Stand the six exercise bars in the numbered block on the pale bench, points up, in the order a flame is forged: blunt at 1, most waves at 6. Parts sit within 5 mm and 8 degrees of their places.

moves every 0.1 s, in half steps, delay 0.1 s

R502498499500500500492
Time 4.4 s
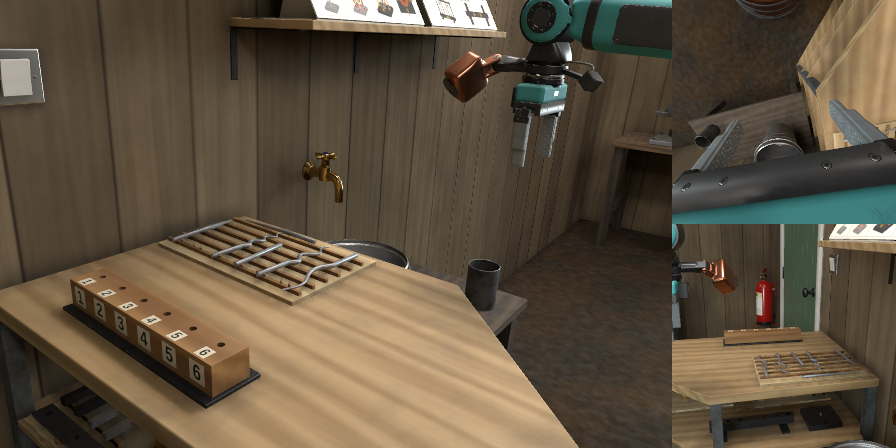C519 R586553487500600500435500424110

R496496498502500503500
R486492498506500508485
R474486494514498517500
R461480493519496523483
R450476492526496530500
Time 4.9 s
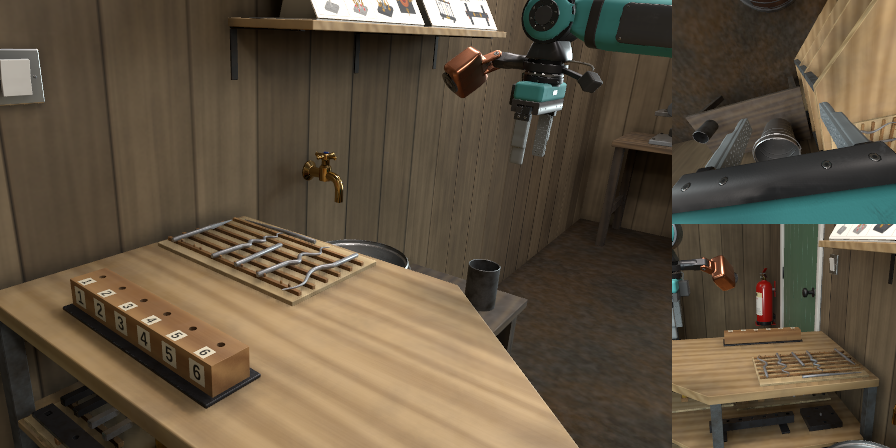C519 R583552487495600504435500424077

R443472492529496534483
R438470492531496537500
R438470492532494538483
R438470492531494540500
R437470491531494540500
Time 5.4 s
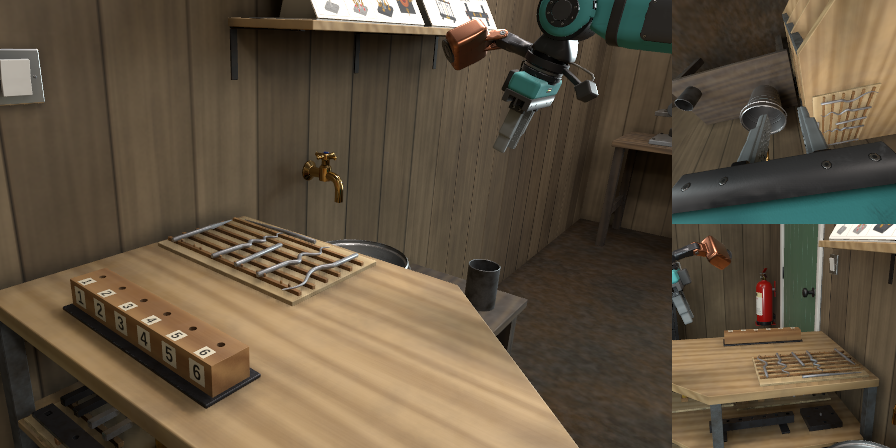C519 R571547485472593523437500422036

R435470492531496540500
R435468492532496541500
R440470491528496539500
R445472492527494537500
R455476492522496531500
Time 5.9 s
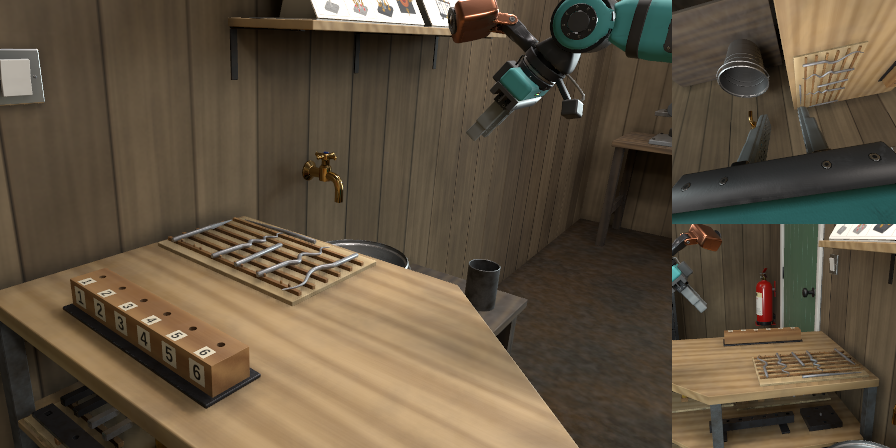C519 R559541484448576539440500420036

R465482496517496524500
R479486495512498516500
R489490495
R498494497
hold
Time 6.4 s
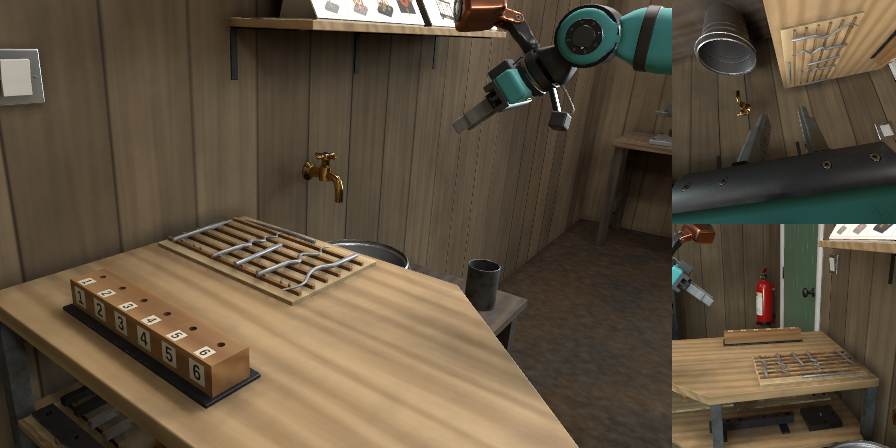C519 R553538483438564545441500419036

hold
hold
hold
hold
R504496499
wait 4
B503498503
B511492513
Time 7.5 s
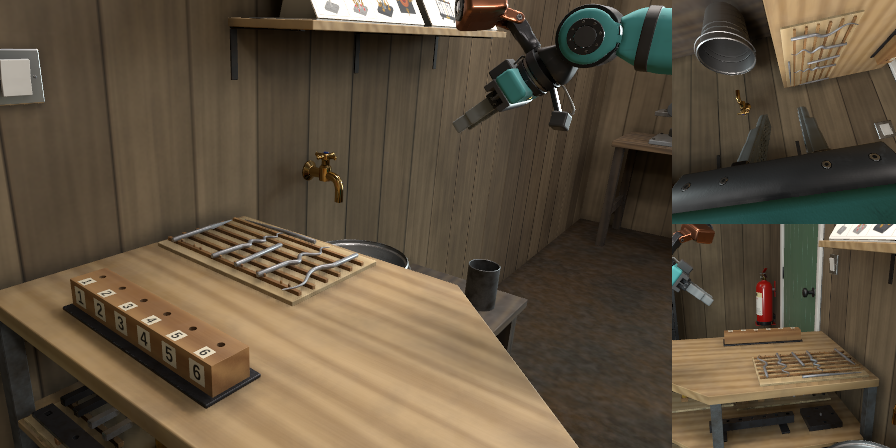C519 R553538483438564545441500419036

B522483525
R500500503 B533474538
B542468548
B549464556
B553461561
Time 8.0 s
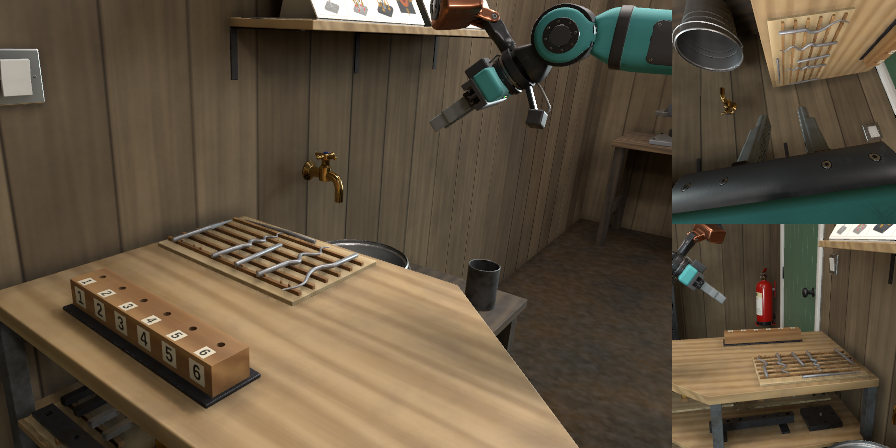C519 R541538484434564539449500414036

B555460563
B554461561
B549465556
B542469548
B532476538
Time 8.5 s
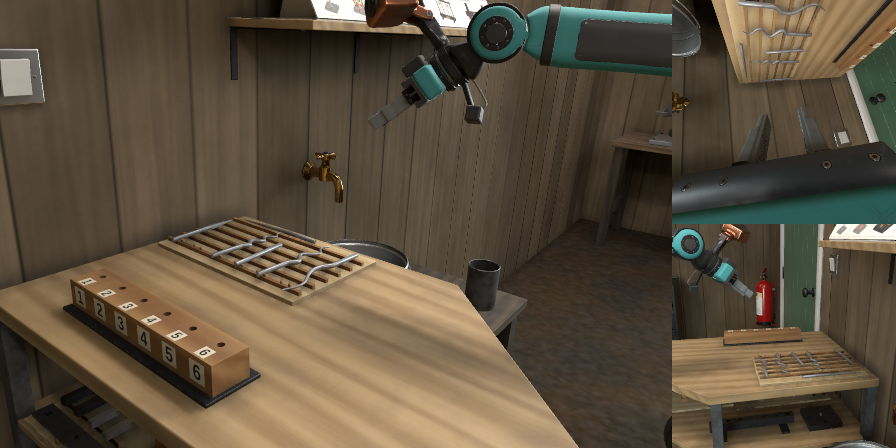C519 R514538482427564524468500405036

B522483526
B510492512
hold
hold
hold
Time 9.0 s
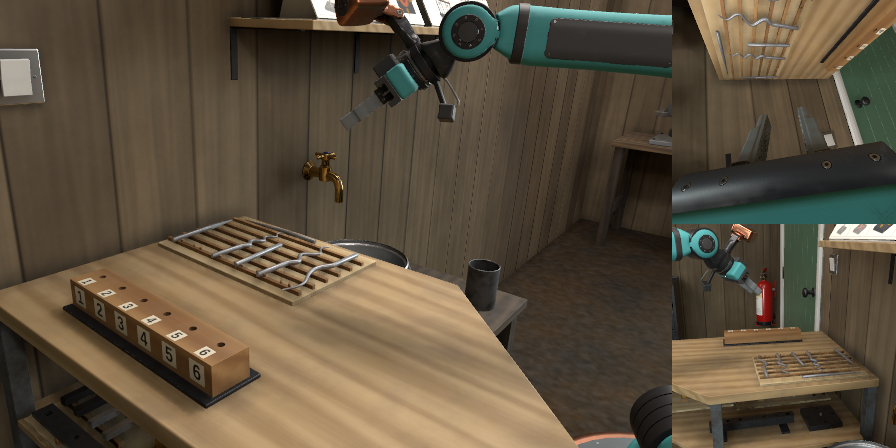C519 R504538480426564518476500403036

hold
hold
hold
R495506503493508497500
R486516508487516495500
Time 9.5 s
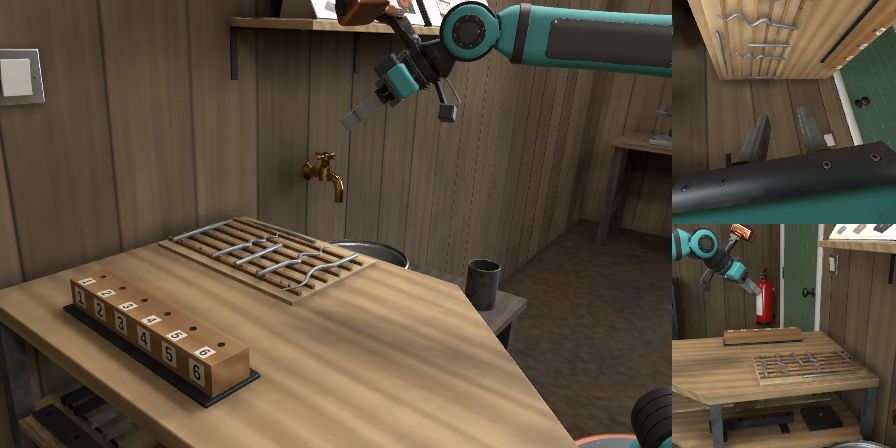C519 R504538479426564518476500403036

R474530511476530490500
R463540514466538487500
R456550517460546485500
R452556519454552484500
R451560520453554482500
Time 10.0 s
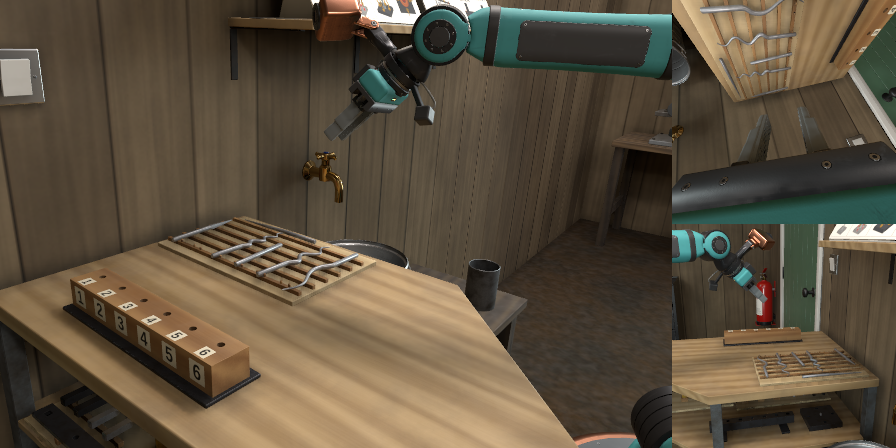C519 R498546482435574520454484413036

R451564520453556482500
R451564520453556482500
R451566520453556482500
R452566519453554482500
R452566519453554482500
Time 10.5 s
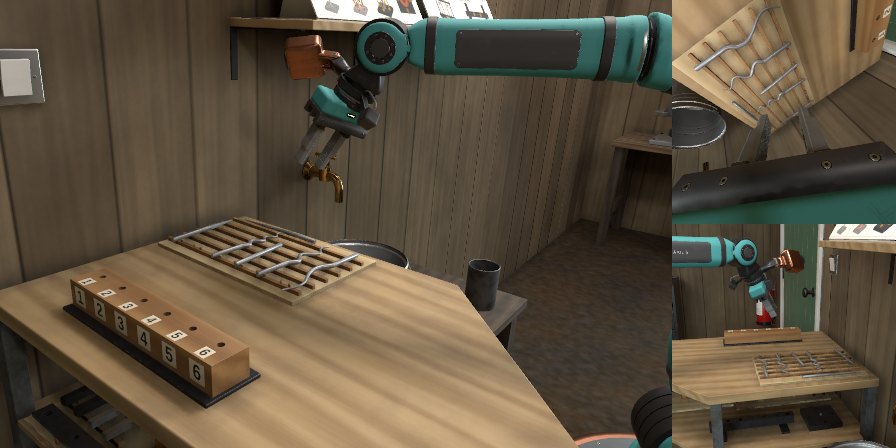C519 R487559486453587515423467446036

R452568519453554482500
R452568519452554480500
R455570520452554480500
R456572517452554480500
R456572517453554482500
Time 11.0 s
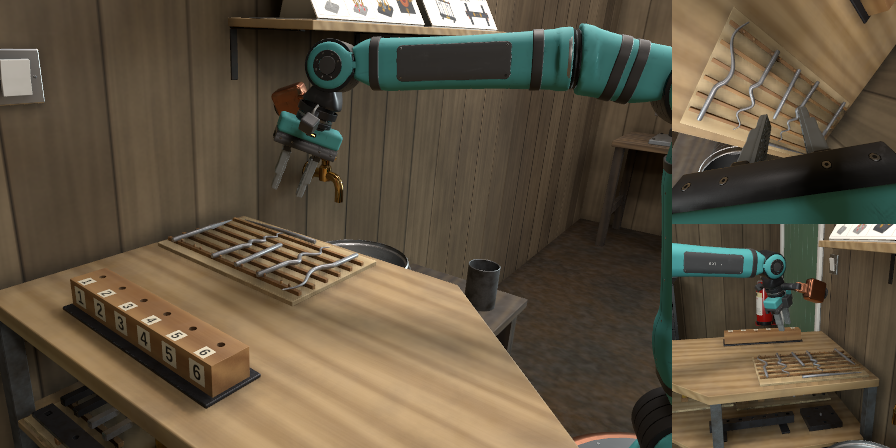C519 R478573490467595499406467491036

R457574516453554482500
R459574515453554482500
R463574514453554482500
R468570513456550482500
R474564511460546485500
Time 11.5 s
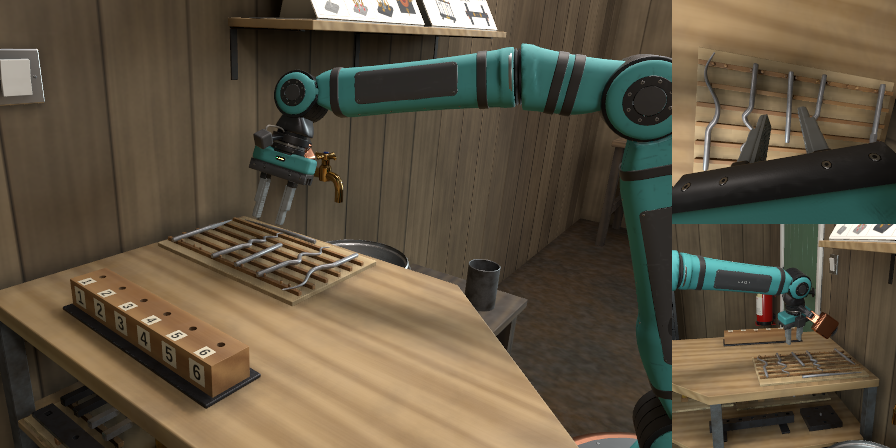C519 R469588493475594478408484536036

R481552508469536488500
R488538504477526492500
R494522502487516495500
hold
hold
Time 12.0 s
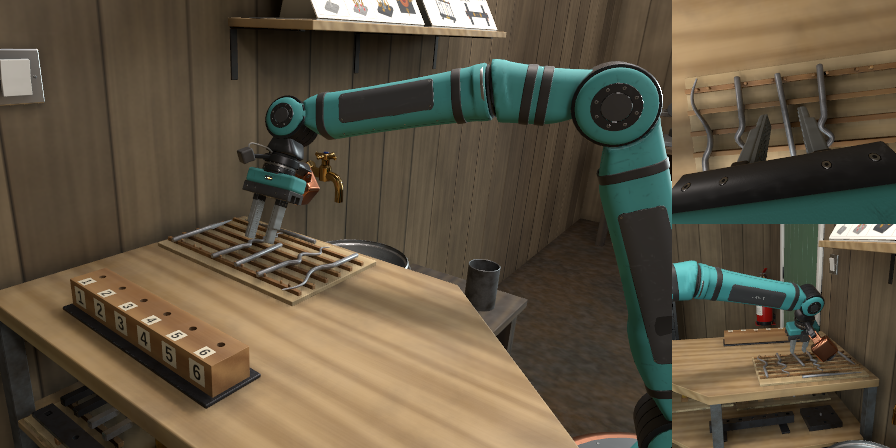C519 R465598495476591466417499556036

R502498499
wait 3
R501512494500498500500
R500526493
R500538493
R499538496
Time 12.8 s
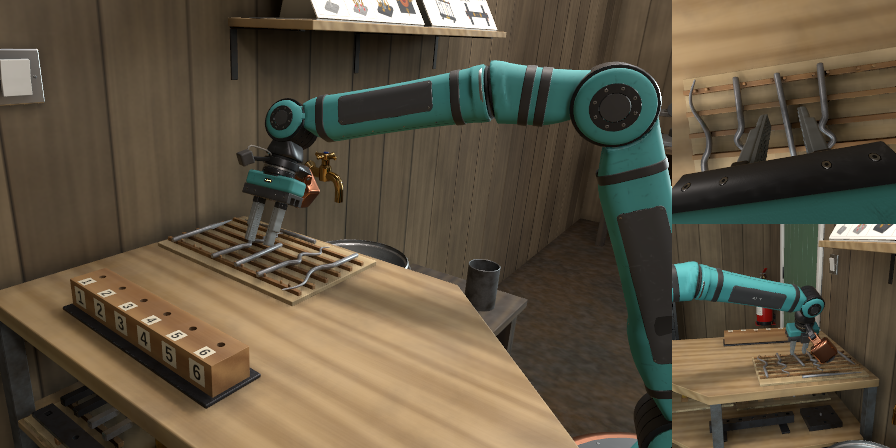C519 R465600494476591465417500557036

R500530497
R502520499
R502512499
hold
hold
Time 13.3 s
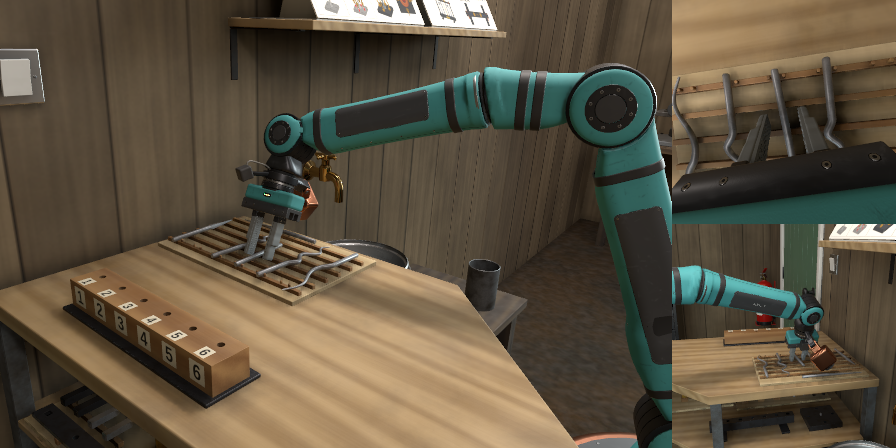C519 R465606494476591465417500556036

R502498499500500500464
hold
hold
hold
hold
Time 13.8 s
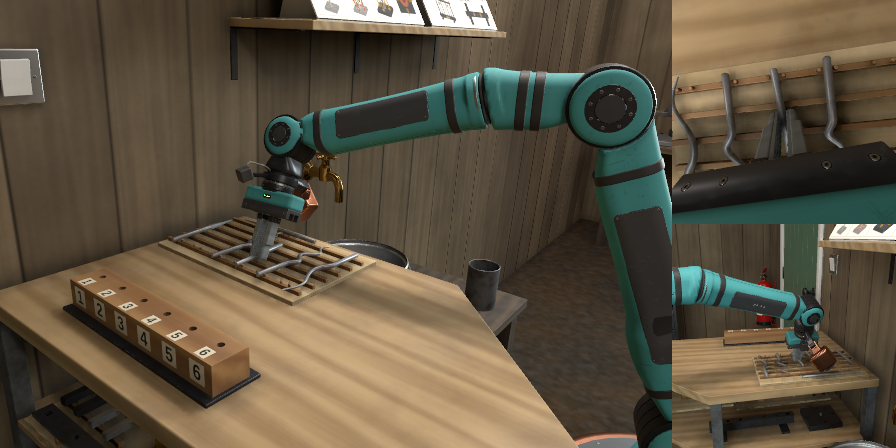C519 R465606494476591465417500556008

hold
R499476498502496503500
R494456495507490510500
R482432486516474523500
R471422476525458536500
R460424467535442546500
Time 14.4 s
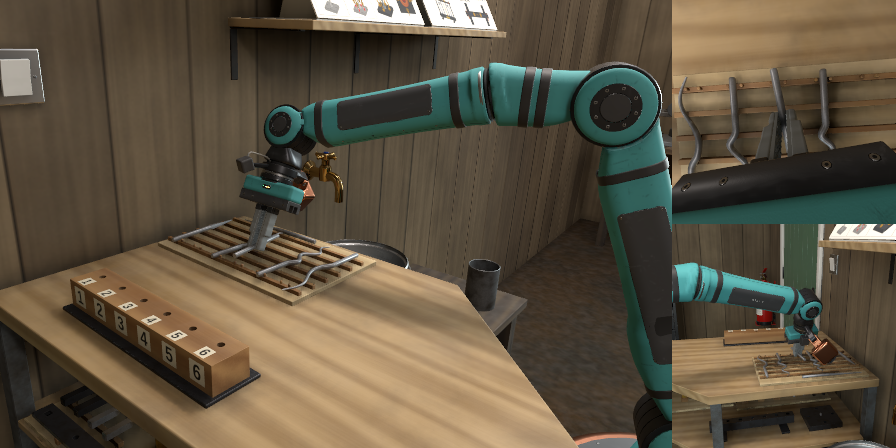C519 R463600493473591468413492549008

R452428463541434554500
R449440460543428558500
R447446459543428560500
R447452457544426562500
R446456455544428562500
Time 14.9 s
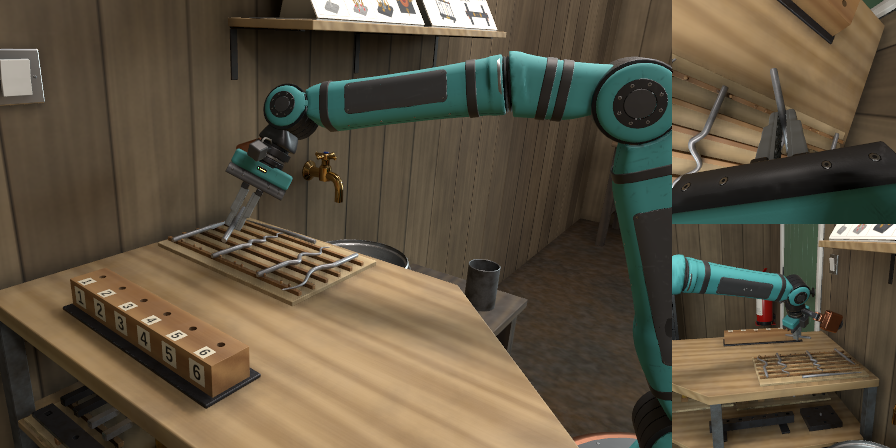C519 R453587485454585475412452498008

R446460455544428562500
R446464455543430560500
R447468457541430557500
R450470457539432555500
R449474455538434554500
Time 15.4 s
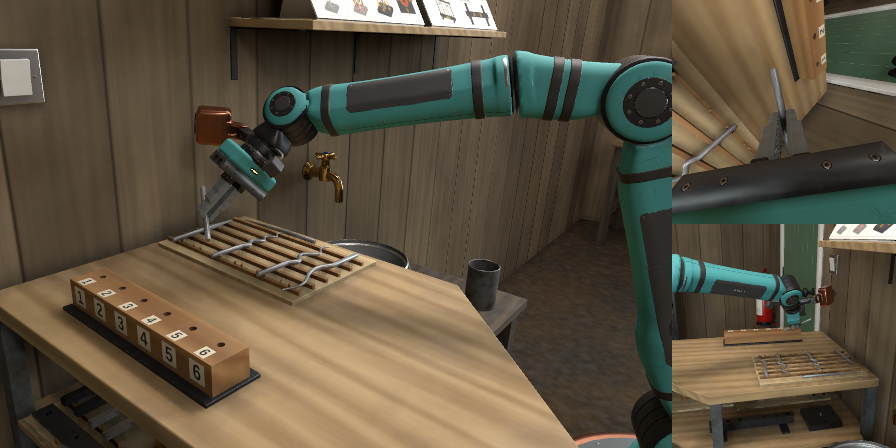C519 R442580477435570471452433444008

R448478454538434554500
R445482453538434554500
R442484450539432555500
R437486446539430558500
R431490441542428559500
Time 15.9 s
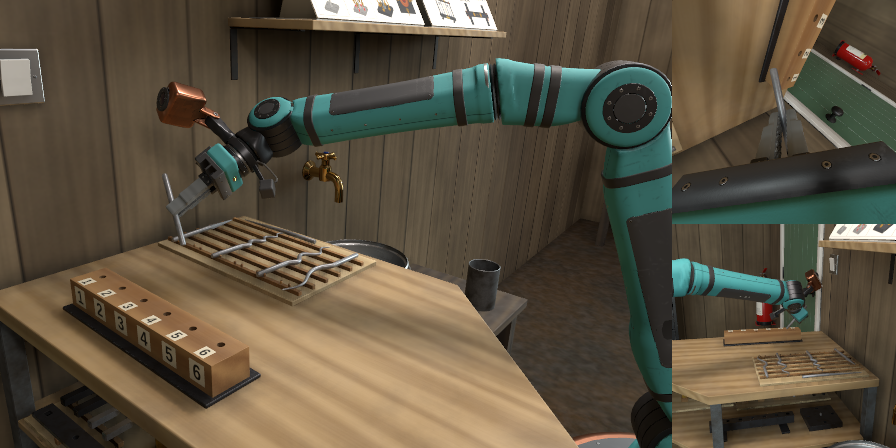C519 R431576467429555456509446416008

R423498437542426559500
R421506434542426559500
R422514432537432552500
R429520435531442547500
R443522445522458534500
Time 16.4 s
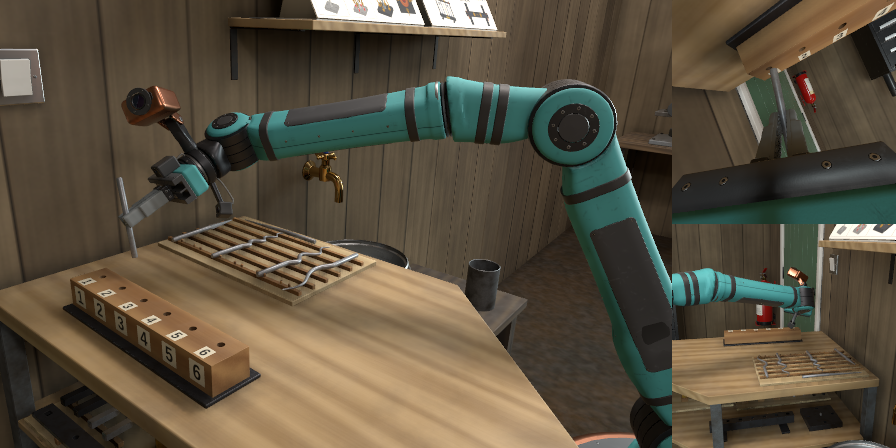C519 R416577455437545437564485425008

R458522459513472522500
R477514475506486513500
hold
hold
hold
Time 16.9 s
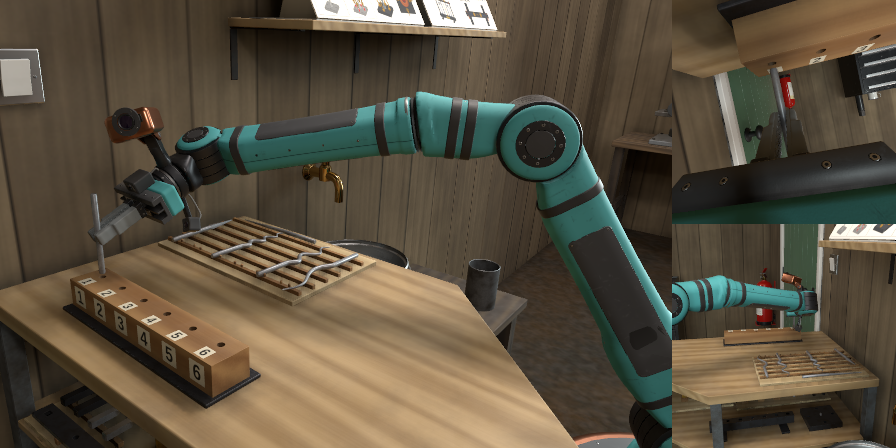C519 R409581448441542431576500435008

hold
R501500502
R501502502
R501506502502498499500
R501510502
R503518500
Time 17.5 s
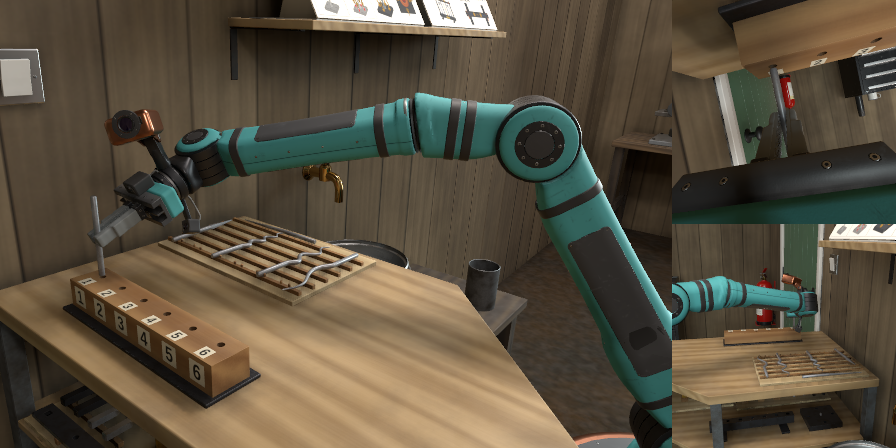C519 R408582448442543431577500436008

R503526500
R503532500
R503534500
R503532500
R503526500
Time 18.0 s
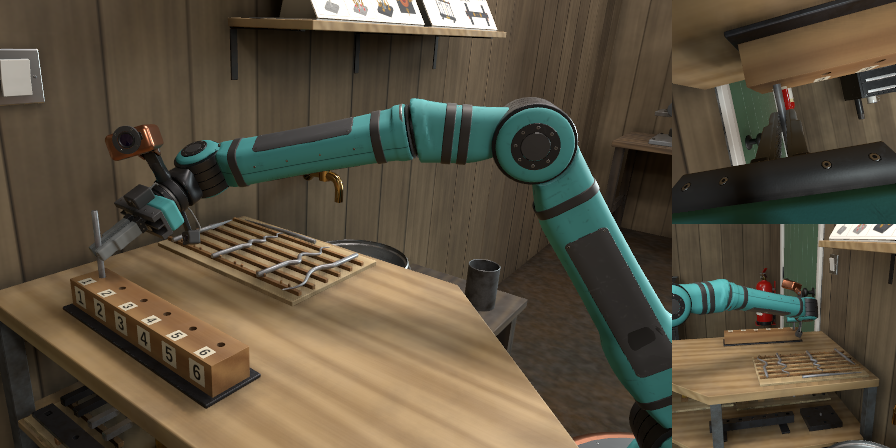C519 R408588448442543431577500436008

R503516500
hold
hold
R500500500499500498510
R500500500499500498505
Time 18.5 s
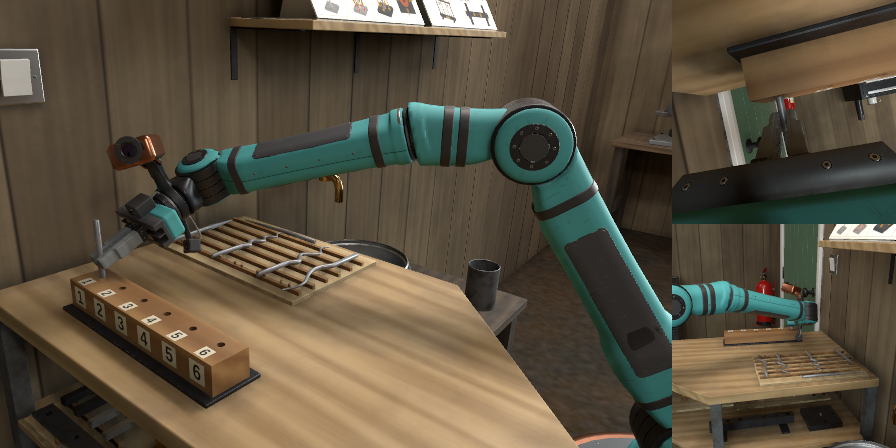C519 R408591448442543431577500436009

hold
R503496500
hold
hold
R503496500
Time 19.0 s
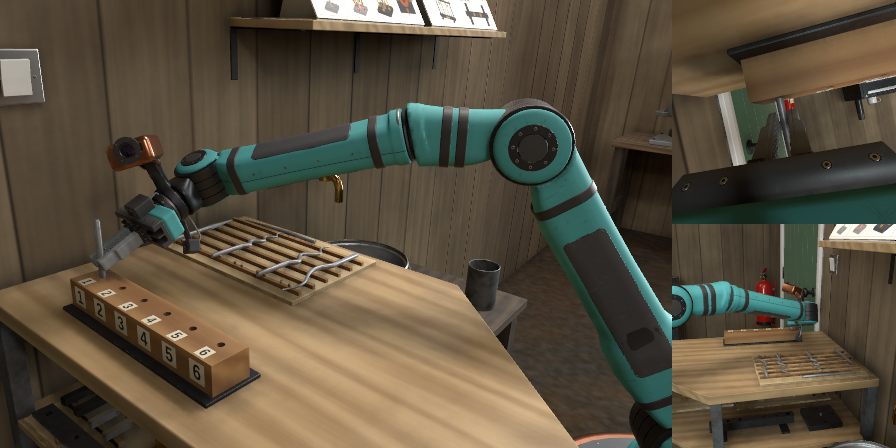C519 R408592448442543430577499436013

hold
hold
hold
hold
hold
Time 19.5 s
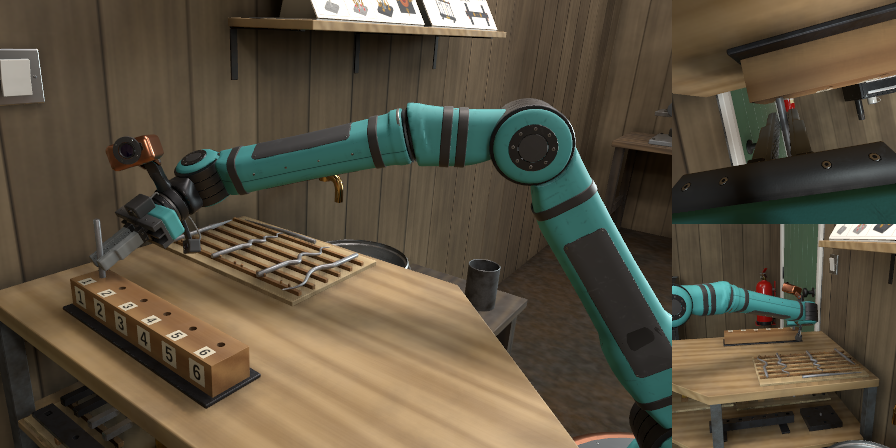C519 R408591448442543430577499436013

hold
R513488515497504500527
R526478530495510496500
R543468550485524486500
R554460565475536476500
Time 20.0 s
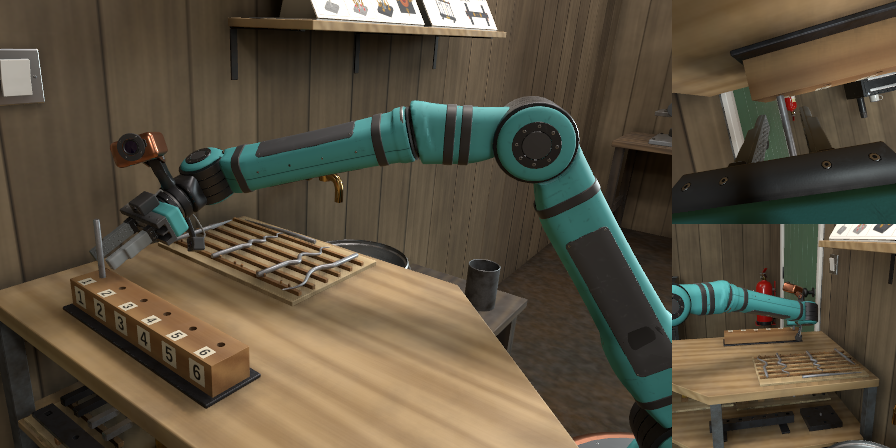C519 R410590450441542431575498434040

R557462573465552464500
R557466573459562456500
R553472568454568449500
R550478563451570449500
R544484562452570450500
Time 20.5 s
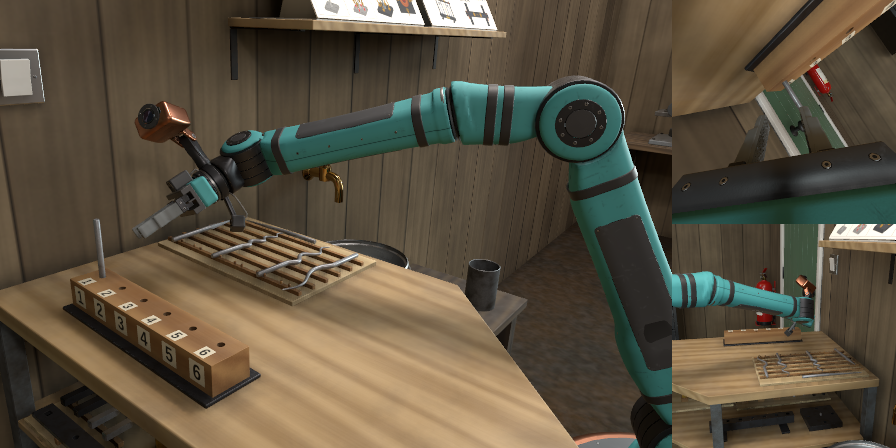C519 R421583464429544445541461417040

R541488557455570451500
R538492554456566452500
R534494552459564456500
R532498551460562457500
R529502551463560458500
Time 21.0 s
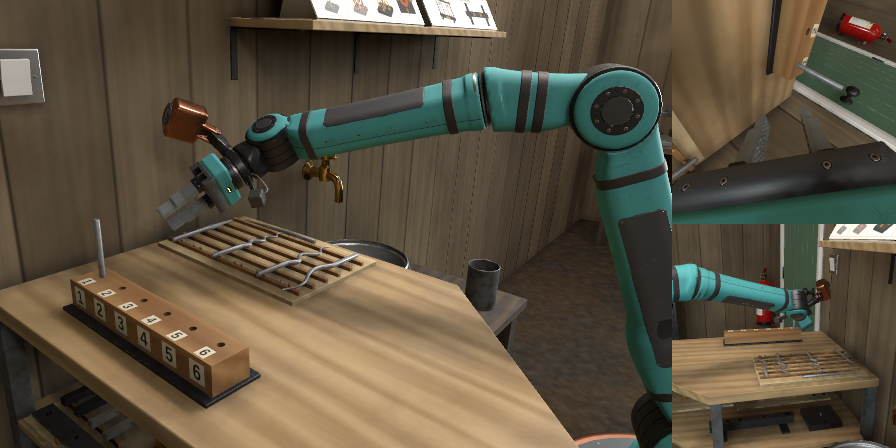C519 R428582475424554463485431429040

R527504552463558458500
R524504554463558458500
R522506558462560456500
R518508560459560456500
R514512568458564454500
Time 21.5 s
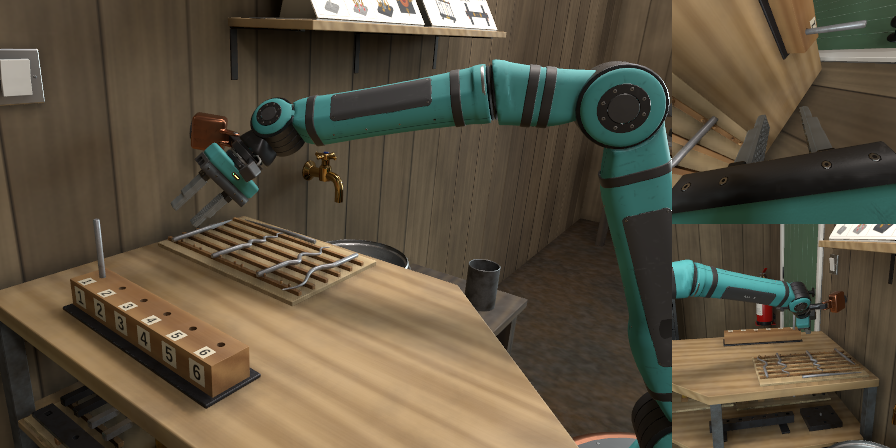C519 R433583486430568477441427465040

R511516573455566451500
R505522583454570449500
R498526590453570448500
R491532595453570448500
R486536598451570449500
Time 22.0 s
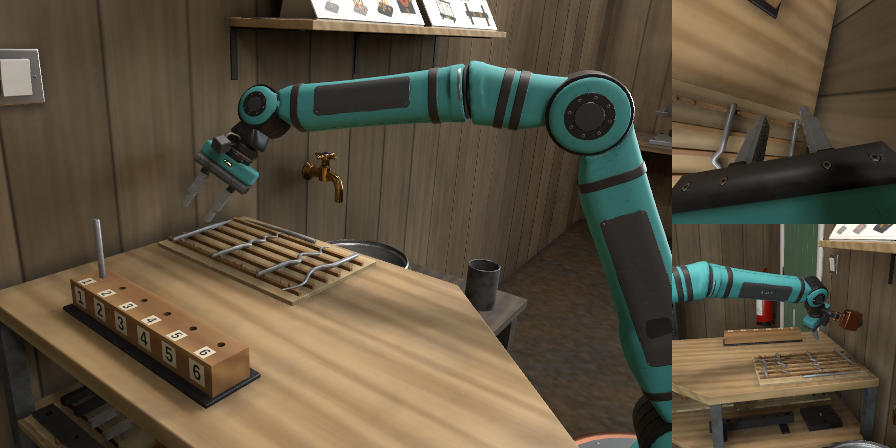C519 R434587502446582481416450520040

R486540594456564452500
R486540584461556459500
R489538564471542469500
R494534543479530478500
R497522524
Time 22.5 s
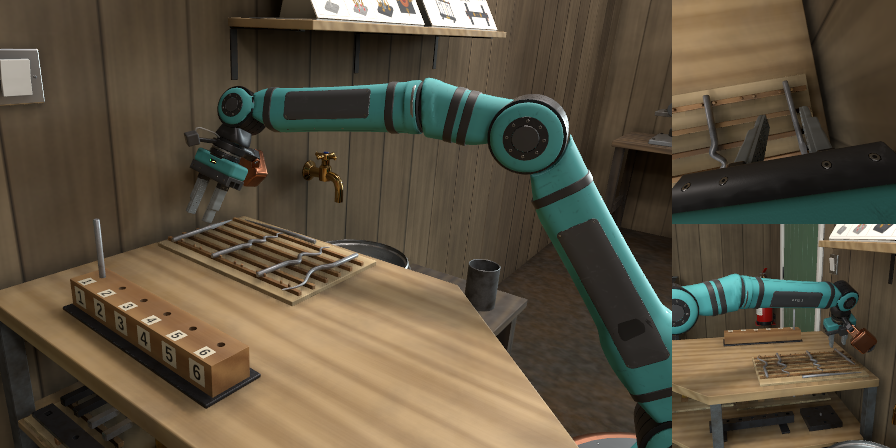C519 R431596519463590476424486563040

hold
R501500502499502498500
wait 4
R500498497
R499496496
hold
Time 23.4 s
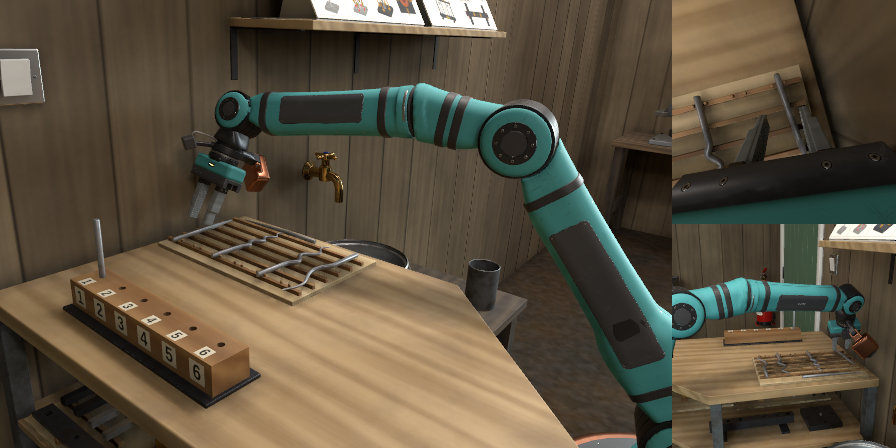C519 R431598521465590474427491567040

R500496497
hold
hold
R502512499
R500526500499498498500
R501538502
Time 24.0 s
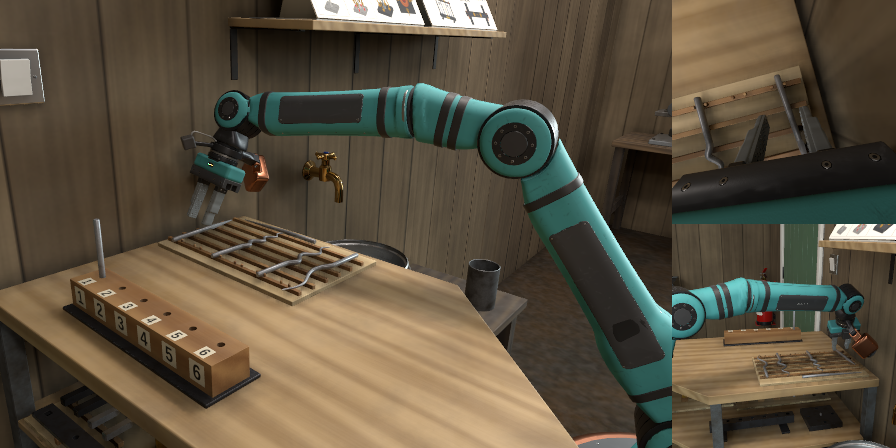C519 R431598521465590474427491567040

R500538503
R501530502
R500520500
hold
hold
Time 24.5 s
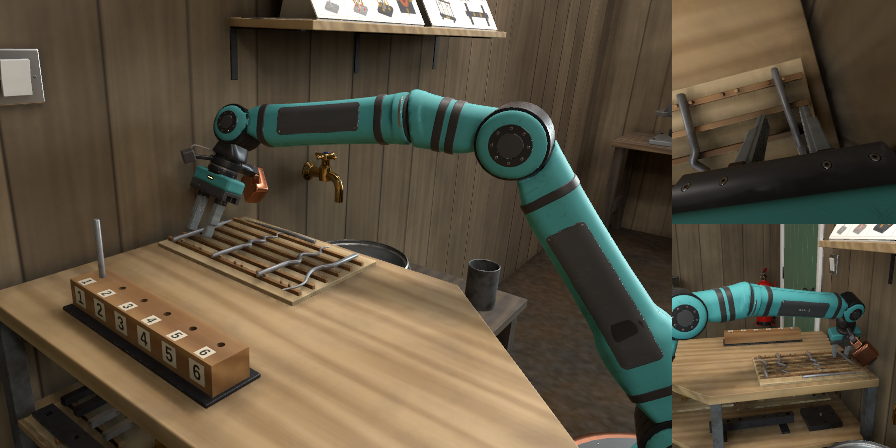C519 R431605521466590473426492567040

hold
R502498499501500502460
hold
hold
hold
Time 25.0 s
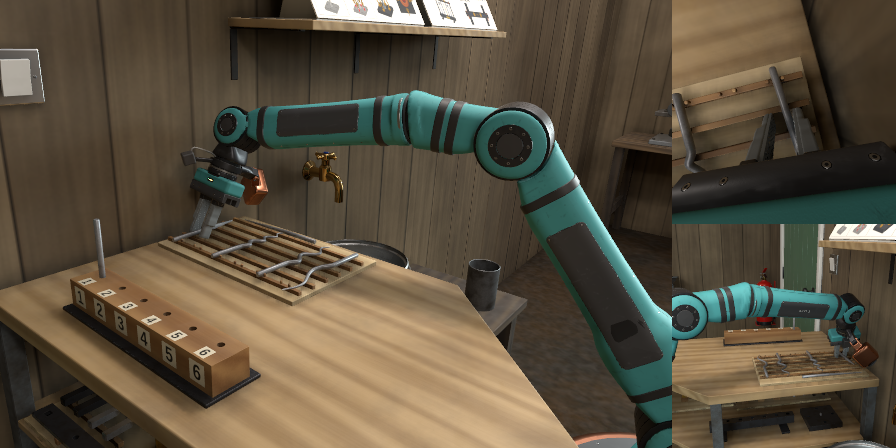C519 R430606521466590474426491567013

hold
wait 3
R504478492502498503500
R507460483506492508500
R514438465514478517500
R521428446526464526500
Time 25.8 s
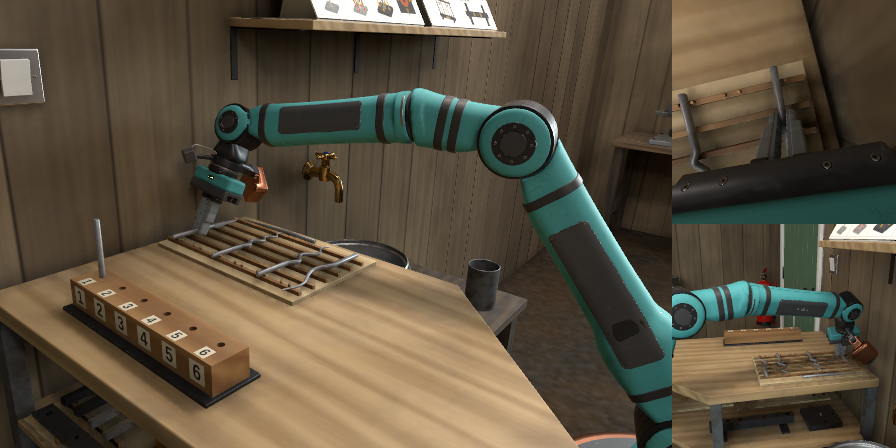C519 R431603520464590474425489565008

R522428428535450536500
R525432414543442543500
R523440408546434548500
R520446407549432551500
R515452411547430552500
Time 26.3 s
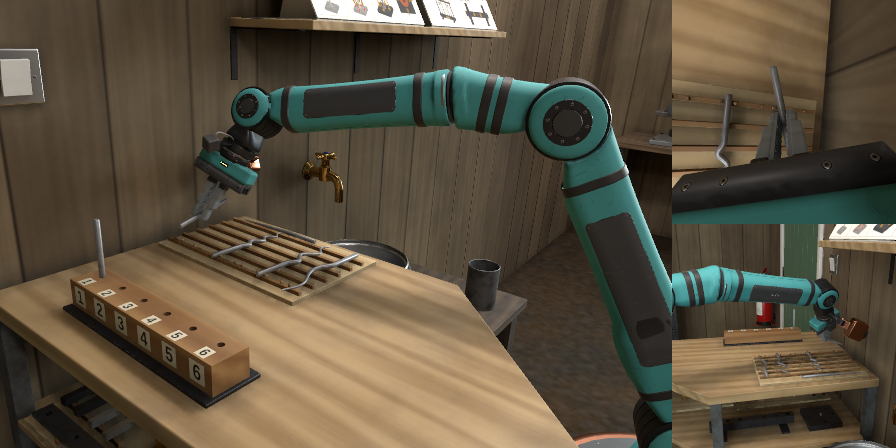C519 R435590505450584481415455526008

R511456411547432552500
R505460418546434551500
R500462421545436549500
R498466428544438548500
R496470432541438547500
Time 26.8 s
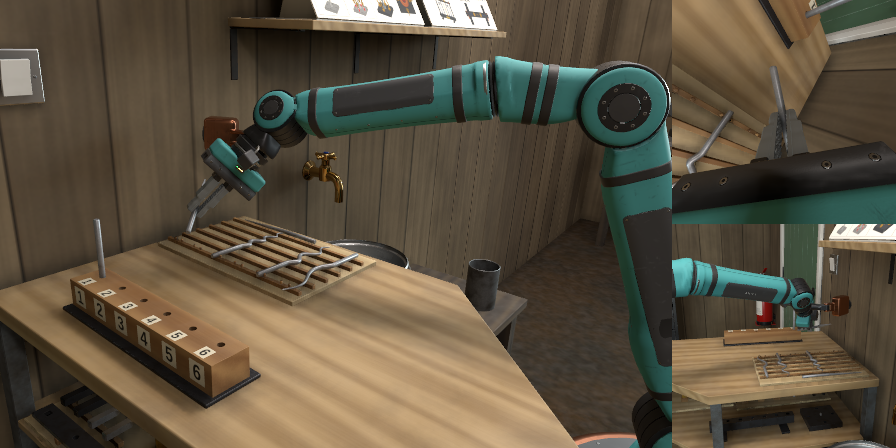C519 R436582488432570479437429470008

R493474431540440545500
R490474434540440545500
R489476432541440544500
R486478432541440544500
R482480427542436546500
